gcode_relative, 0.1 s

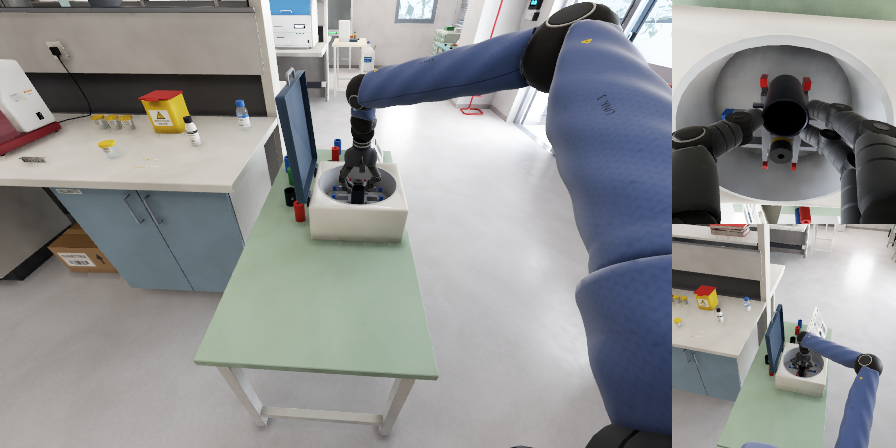R 966 -268 196, 17 -4 -99, 25 97 0, 42, tips 0 -33 177, 15 33 178, -15 29 178. Base. Head -11 40. Camera 142 -22 738, 75 -14 -65, -19 -98 0

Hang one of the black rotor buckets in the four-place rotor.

G91 G1 X0.5 Y-0.1 Z-9.9 A0.0 B0.0 C0.0 S27.4
